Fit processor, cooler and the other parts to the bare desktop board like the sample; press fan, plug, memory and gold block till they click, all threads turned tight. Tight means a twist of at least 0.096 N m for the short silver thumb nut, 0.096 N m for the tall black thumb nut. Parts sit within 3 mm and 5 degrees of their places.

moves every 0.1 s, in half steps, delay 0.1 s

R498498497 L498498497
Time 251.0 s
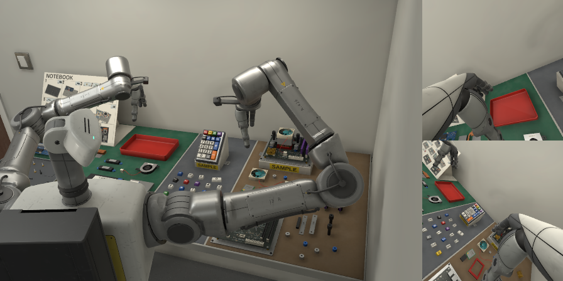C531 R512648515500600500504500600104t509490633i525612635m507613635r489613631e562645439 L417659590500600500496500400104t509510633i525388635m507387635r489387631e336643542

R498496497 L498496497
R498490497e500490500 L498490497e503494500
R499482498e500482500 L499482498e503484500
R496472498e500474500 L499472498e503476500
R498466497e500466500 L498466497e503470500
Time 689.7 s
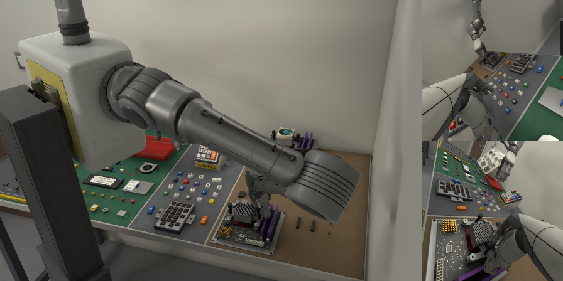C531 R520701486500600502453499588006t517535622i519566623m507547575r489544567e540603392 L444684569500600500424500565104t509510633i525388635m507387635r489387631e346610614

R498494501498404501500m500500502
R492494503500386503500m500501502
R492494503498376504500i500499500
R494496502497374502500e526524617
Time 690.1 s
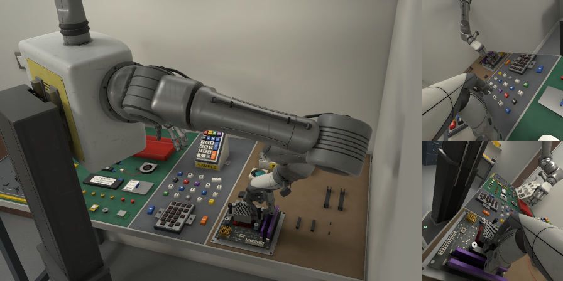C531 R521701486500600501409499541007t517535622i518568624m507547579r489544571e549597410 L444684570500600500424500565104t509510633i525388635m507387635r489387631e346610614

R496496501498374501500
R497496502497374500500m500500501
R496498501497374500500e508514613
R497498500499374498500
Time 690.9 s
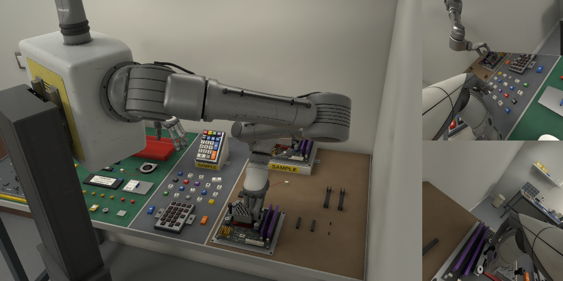C531 R520701486499600498476498403007t517535622i518567624m507547580r489544571e553603448 L444684570500600500424500565104t509510633i525388635m507387635r489387631e346610614

R499498498499374498500i501495500
R499498498502380499500i501495500
R499496498502420499500i501494500
R499498498502464499500i500494500
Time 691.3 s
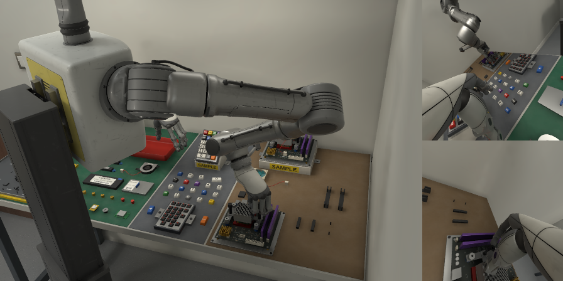C531 R520701486501600498558498419005t517535622i519564624m507547580r489544571e552602457 L444684570500600500424501565104t509510633i525388635m507387635r489387631e346610614

Rt500505498i500495497m500500499
Rt501510497i502491494m500500497r500500497
R497498500499506498500t501514495i503487492m500500496
R498498501499544498500t501514496r500500497
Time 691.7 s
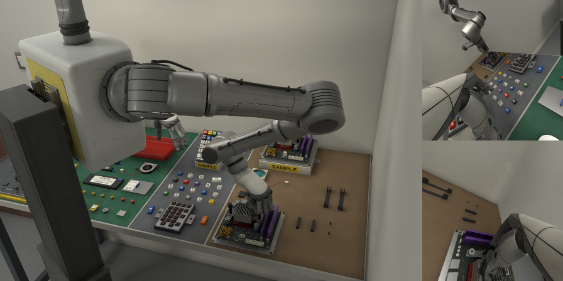C531 R520701485501600499570498429002t517536622i519561624m507547579r489544570e552602458 L444684570500600500424500565104t509510633i525388635m507387635r489387631e346610614

R498498501500590500500t501514496i502486493m500500497r500500497
R500498500500616500500t501512496i501488494m500500497r500500497
R500498500500624500500t501513495i502486492m500500497r500500497
R500498500500626500500t501513495i503486493m500500497r500501497
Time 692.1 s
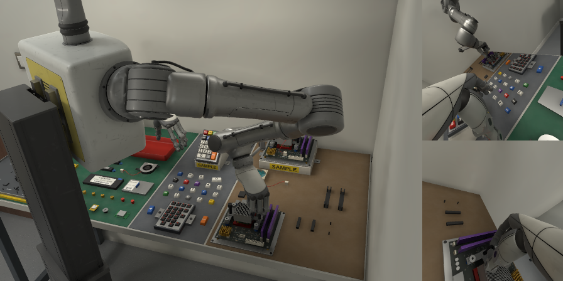C531 R520701486501600498526498404000t518538622i519561624m507547574r489544566e552603455 L444684570501600500424501565104t509510633i525388635m507387635r489387631e346609614

R501498502501626502500t501513495m500500497r500501497
R501498502501624502500t501513495m500500497r500501497e505492429
R503498500501624502500t501513495m500500497r500501498
R504496499500626500500t501513495m500501498
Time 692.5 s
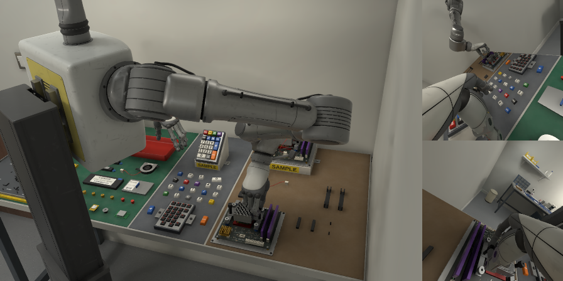C531 R519701486499600498443498418000t518538622i521561624m507547570r489545562e553603443 L444684570501600500424501565104t509510633i525388635m507387635r489387631e346610614

R503498498500626500500t501513495m500501498r500501499e494484396
R503498498503624500500t501513495m500501499
R503498498503624500500
R504498495503624500500e477474393
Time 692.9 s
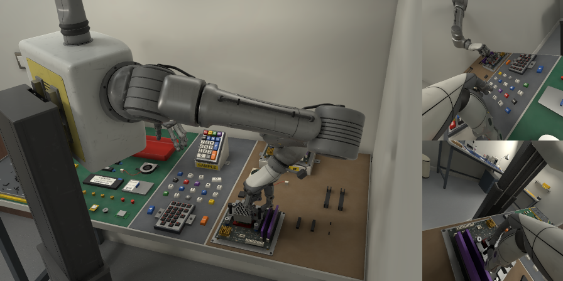C531 R520701487499600499400498490001t518538622i521561624m507548568r489546560e552600423 L444684570501600500424501565104t509510633i525388635m507387635r489387631e346609614

R504498495502620499500
R504498495502610499500
R501498494504596499500e452522404
R499498496504588499500
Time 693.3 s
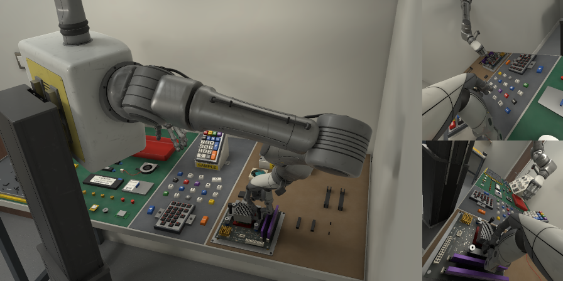C531 R520701487499600499426500567000t518539621i521562624m507548568r489546560e548596404 L444684570501600500424501565104t509510633i525388635m507387635r489387631e346610614

R496498495504586499500e410592393
R496498495504586499500
R498498497503590498500
R496498498502602496500
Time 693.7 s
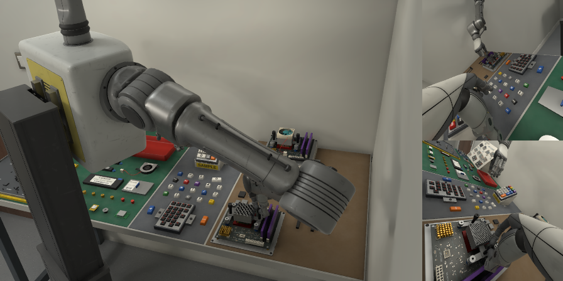C531 R521701486499600501477499597001t518538622i521561624m507548568r489546560e532611384 L444684569500600500424500565104t509510633i525388635m507387635r489387631e346610614

R496498498502616496500
R498498497502624496500
R498498497500626497500
R498498497498628497500
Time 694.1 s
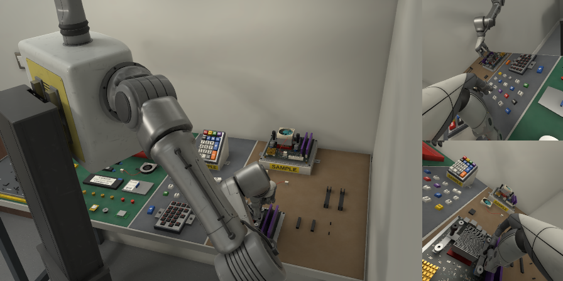C531 R521701486500600502550499586001t518538622i521561624m507548568r489546560e499642376 L444684569500600500424500565104t509510633i525388635m507387635r489387631e346610614

R496498498498628497500e343632631
R496498498498626497500
R497498500498624497500e396582670
R497498500497622500500
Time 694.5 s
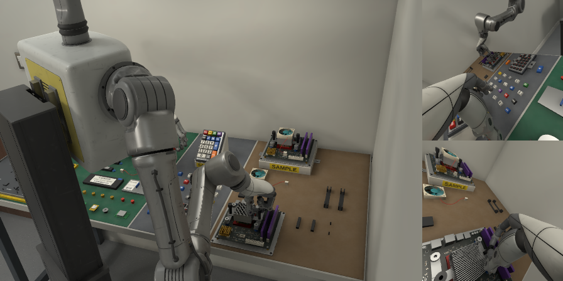C531 R520701485501600501599499516001t518537622i521560624m507548568r489546560e467669399 L444684570500600500424500565104t509510633i525388635m507387635r489387631e346610614

R496498501497612500500t502511497i500490495e444536664
R496498501497576500500t501504499i500497499
R498498501496528498500t500499500i501500500
R502498499499464498500i501500500
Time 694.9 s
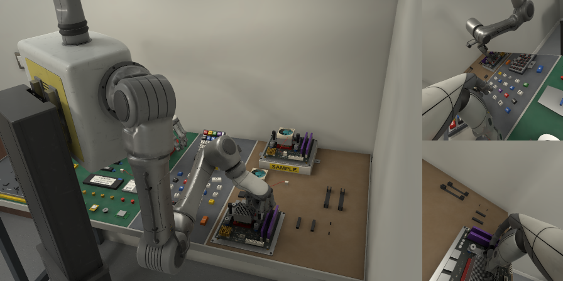C531 R520701486501600500584499446001t518537622i520562624m507548568r489546560e454677428 L444684570501600500424501565104t509510633i525388635m507387635r489387631e346610614

R502498496500410500500i500500499e547480377
R501498494500382500500t500499500i500500499
R501498494500374500500t500497499i500502499e595436327
R500498497501374502500
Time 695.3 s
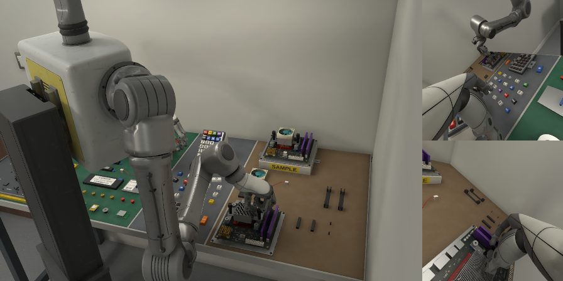C531 R520701486502600499600498491004t517535622i521563624m507548568r489546560e462673410 L443684570501600500424501565104t509510633i525388635m507387635r489387631e346610614

R500498500501374502500i500502500e638386353
R500498500504374502500t500500501i499503500m500499505r500498504
R499498498504374502500t500501501i498503500m500499506r500499506
R497496500502374503500t500502501m500500506r500499507
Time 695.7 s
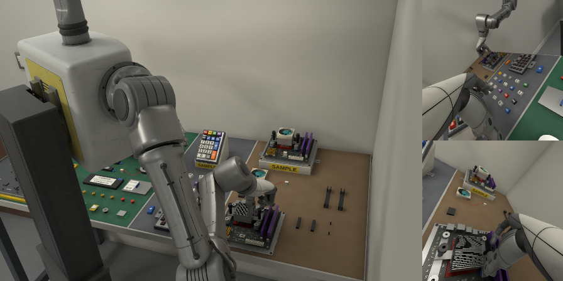C531 R521701486502600500570499571008t517533621i521565624m507548569r489546561e488653381 L444684570501600500424501565104t509510633i525388635m507387635r489387631e346609614

R497496500502378503500i498500500m500500507r500499506
R502496499502392503500m500500506r500499505
R503494498502408503500i499500500r500499503
R502494499501416504500e620374581
